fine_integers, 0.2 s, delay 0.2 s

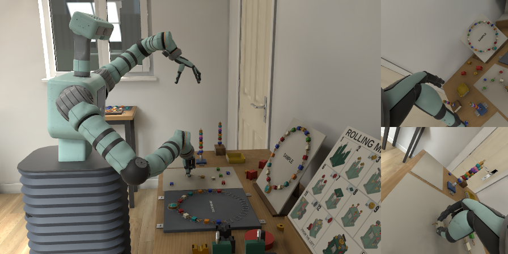R 448 -32 19, 1 0 -100, 48 88 0, 0, tips 10 30 103, 20 49 104, 5 36 58. L 457 135 392, 0 0 -100, -100 0 0, 81, tips 13 10 103, 18 -89 104, 3 -90 105. Base. Camera 352 -1386 567, 7 97 -24, 100 -8 -1
44811,-3166,1925,7720,30391,-22,0,966,3030,10274,1971,4860,10445,507,3632,5837,45724,13489,39175,22206,-22186,-19,8060,1271,1033,10331,1784,-8904,10426,344,-8953,10525,0,0,0

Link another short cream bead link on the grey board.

47413,-6856,4781,8459,30646,-533,0,1830,4465,9743,1620,3362,9757,508,3631,5511,45722,13515,39176,22206,-22185,-22,8060,1271,1033,10331,1784,-8904,10426,344,-8953,10525,0,0,1
